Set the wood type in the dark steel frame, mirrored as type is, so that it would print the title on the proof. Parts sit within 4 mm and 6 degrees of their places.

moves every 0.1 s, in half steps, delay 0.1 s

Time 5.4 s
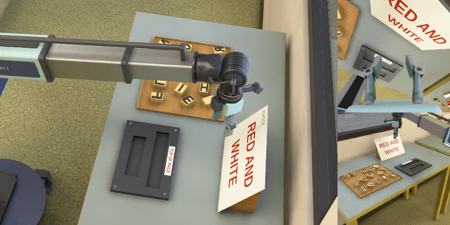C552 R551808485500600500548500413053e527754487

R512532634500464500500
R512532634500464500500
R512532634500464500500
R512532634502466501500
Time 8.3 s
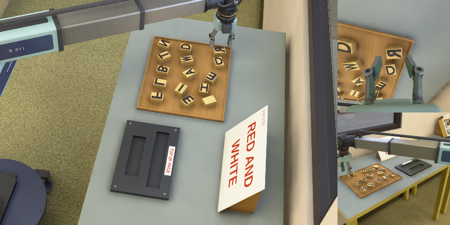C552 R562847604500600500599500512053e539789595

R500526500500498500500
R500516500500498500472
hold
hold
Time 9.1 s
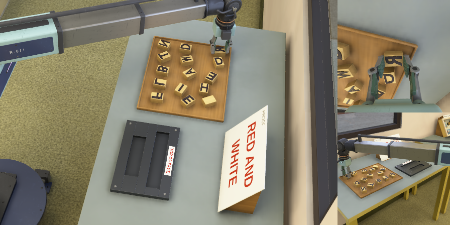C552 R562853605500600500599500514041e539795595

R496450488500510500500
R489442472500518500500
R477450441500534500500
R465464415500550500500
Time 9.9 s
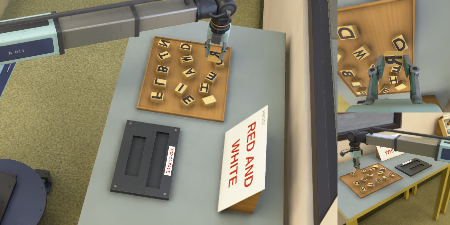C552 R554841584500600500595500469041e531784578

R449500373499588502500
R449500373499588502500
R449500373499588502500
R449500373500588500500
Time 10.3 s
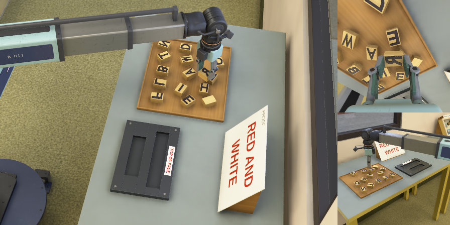C552 R544841559500600500562500422041e519784554

R448500374500588500500
R448500374500586500500
R448500374499586502500
R451500374497588501500
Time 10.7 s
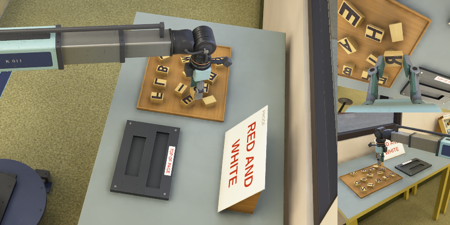C552 R536841540500600501521501402041e512784539

R451500374497588501500
R449500373498588499500
R449500373500588500500
R449500373500588500500
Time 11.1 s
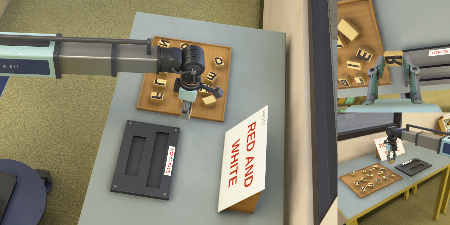C552 R527841518500600500470500405041e503784521

R449500373499586502500
R449500373499586502500
R448500374500588500500
R448502374500588500500
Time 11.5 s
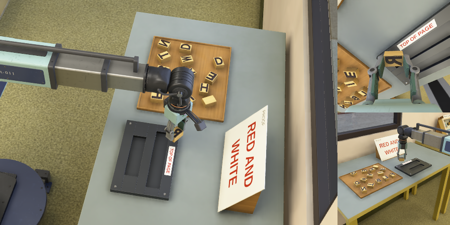C552 R518841496500600500426500432041e495784502

R448506374498588499500
R450510375497586501500
R453516385499580502500
R459518398499572502500
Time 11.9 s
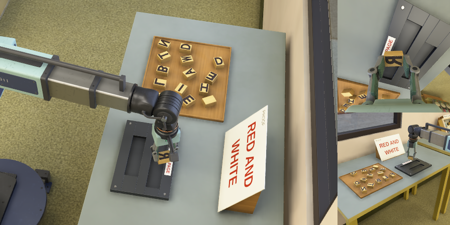C552 R508843473500600500401500484041e485786480

R469520420500558500500
R479516443498542499500
R487512468498524499500
hold
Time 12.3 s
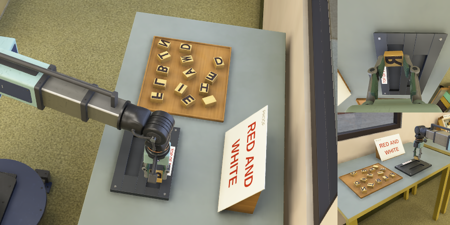C552 R504846461500600500401500512041e481788470

R498502496500504500500
hold
hold
hold
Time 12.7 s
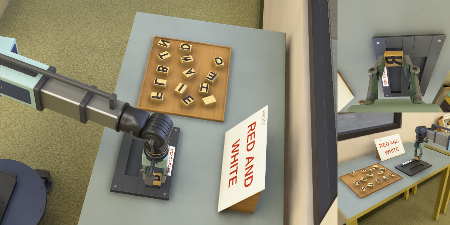C552 R504846461500600500401500514041e480788470

R499510502
R498522503
R498530503
R498530503
R500526500
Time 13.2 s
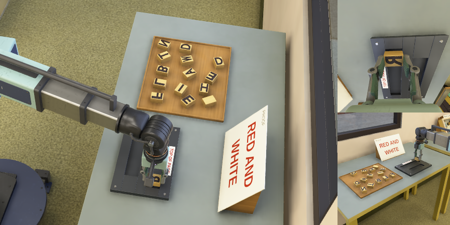C552 R503849461500600500401500514041e480792470

R498522499
R499516497
R499510497499500502513
hold
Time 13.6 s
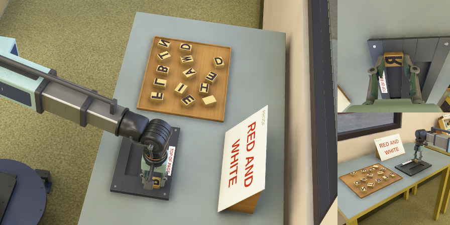C552 R503853461500600500401500514041e480794470

hold
hold
R500498500
R500484500
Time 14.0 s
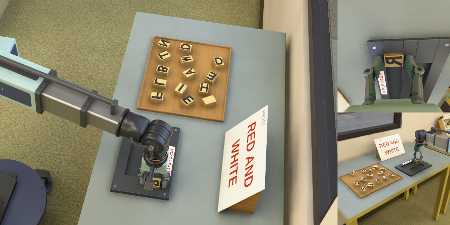C552 R503853461500600500401500514054e480795470

R501468503
R504454517500494500500
R511452535500488500500
R523460566500478500500
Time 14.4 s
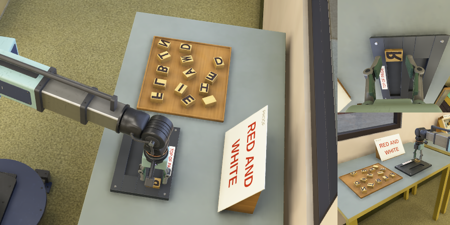C552 R504848462500600500401500512054e480791470

R531472592500472500500
R539486613500468500500
R543494625500466500500
R544498630503466499500
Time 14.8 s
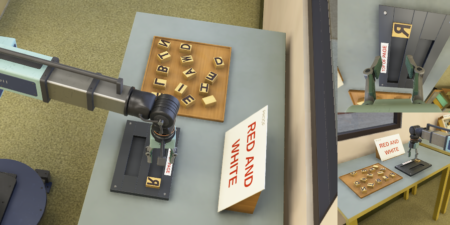C552 R509843478500600499400500496054e484786482

R543500632503464499500
R543500632503464499500
R544500630500464500500
R546500631500466500500
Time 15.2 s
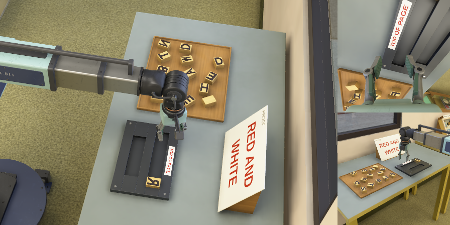C552 R517843500500600500403500475054e491786501

R544502630500466500500
R544504630502466501500
R543506629503466499500
R541510621503466499500
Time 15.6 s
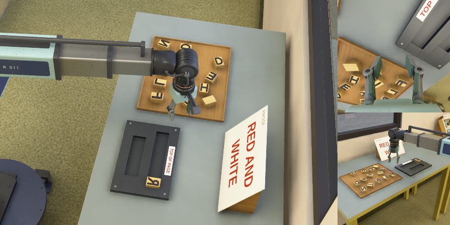C552 R525844523500600499410499456054e499786520

R536512606501466498500
R529512583500468500500
R520512559500474500500
R511508535500484500500
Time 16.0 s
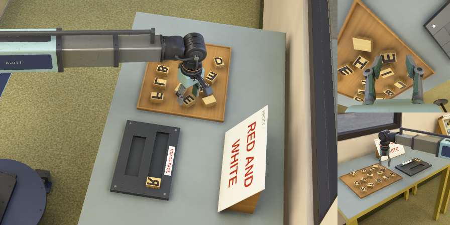C552 R531846540500600500421500439054e505788536

hold
hold
hold
hold
R499514497
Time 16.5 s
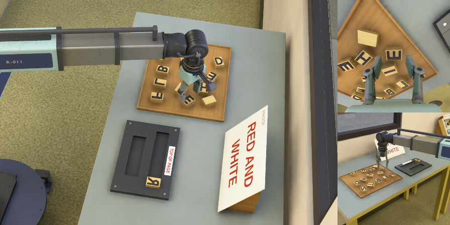C552 R532846543500600500424500435054e507789540

R499528497
R499536497
R500534500
R500524500
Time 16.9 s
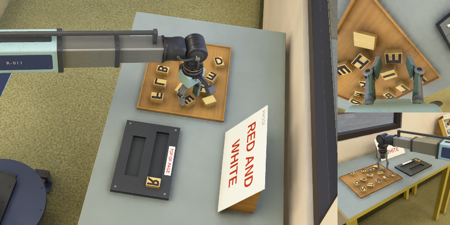C552 R531851543500600500424500435054e507792540

R500516500500500500472
hold
hold
hold
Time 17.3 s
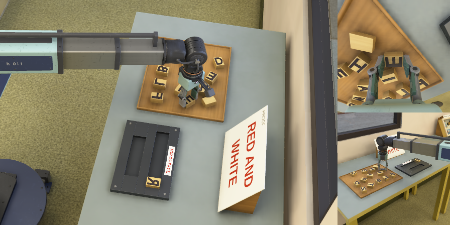C552 R531853543500600500424500435041e507795540

R500498500
R500484500
R498468499500498500500
R496450488500492500500
R491444473500482500500
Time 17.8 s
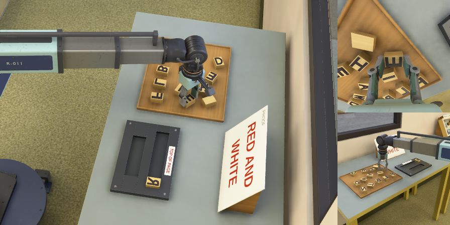C552 R531850543500600500424500435041e506791539

R484450450502466501500
R476464432502452501500
R470480418500436500500
R469490413500426500500
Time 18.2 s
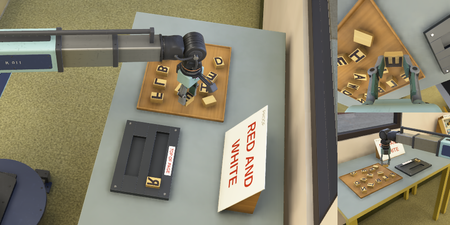C552 R529843536500600500436500423041e504786533

R467496412498418499500
R468498410500416500500
R467500412500416500500
R468500410500416500500
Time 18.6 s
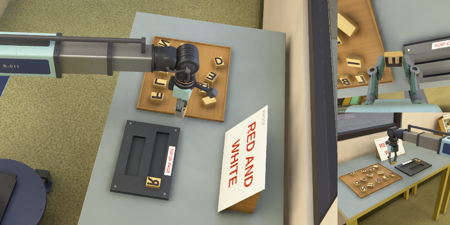C552 R523841519500600500482500402041e497784517

R469500413498416499500
R469500413498414499500
R467500412498414499500
R468502410499414502500
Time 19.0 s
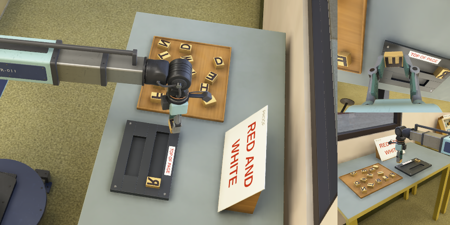C552 R518841506500600500526500403041e493784508

R468504410499416502500
R469504413499416502500
R469506413500416500500
R469508413500416500500
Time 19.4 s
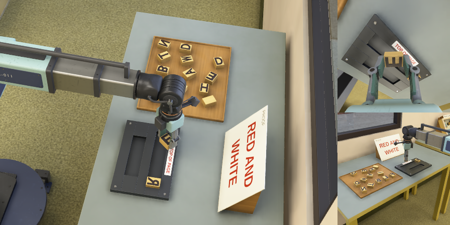C552 R513842490500600500569500428041e488785495

R469514413500420500500
R470518416498428499500
R474518428498444499500
R480516445498458499500
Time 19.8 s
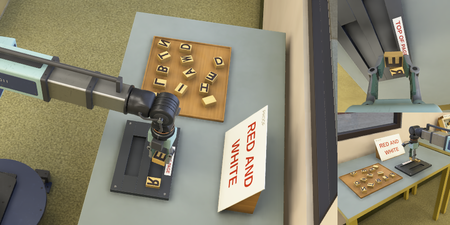C552 R507844476500600501594500467041e483787482

R489510468500476500500
R495506485500488500500
hold
hold
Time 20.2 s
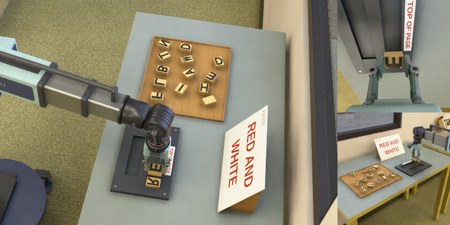C552 R505846468500600500599500486041e481788476

hold
R501510503
R500522504
R500530504
R501530503
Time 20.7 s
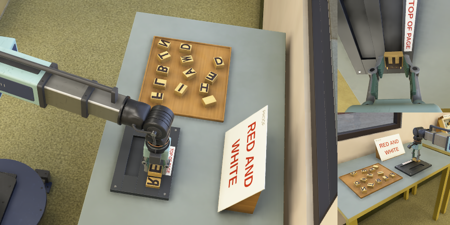C552 R504848469500600500599500486041e481791476

R500526500
R500522500
R498516499
R499510497500500500513
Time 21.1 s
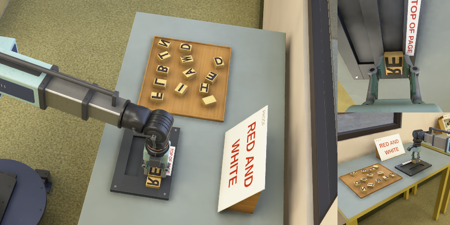C552 R504852469500600500599500486041e481794477

hold
hold
hold
R500498500
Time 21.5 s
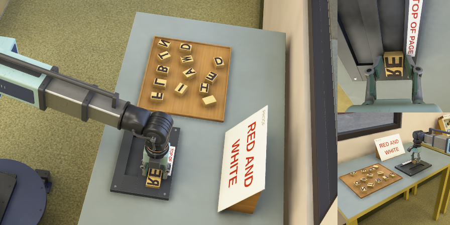C552 R504854468500600500599500486054e481795476

R500484500
R501468503
R507454516500504500500
R516450535500510500500
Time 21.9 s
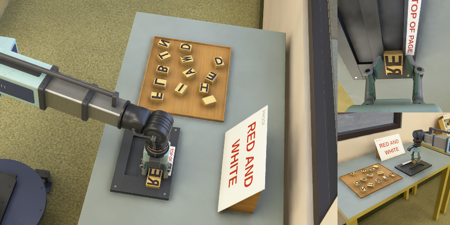C552 R504852468500600500599500486054e481793476

R530458563500520500500
R542470589500526500500
R548486609500532500500
R555494621500532500500
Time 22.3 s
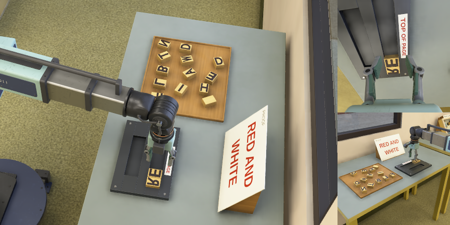C552 R509844477500600500597500476054e484787484

R556498626500534500500
R556500626500532500500
R556500626502532501500
R556500626502532501500
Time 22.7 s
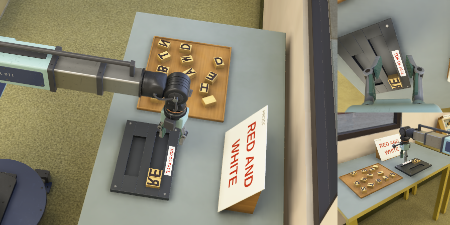C552 R519843501500600499590500456054e496786506

R558500624503534499500
R556500626501534498500
R556500626501534498500
R558500627500532500500
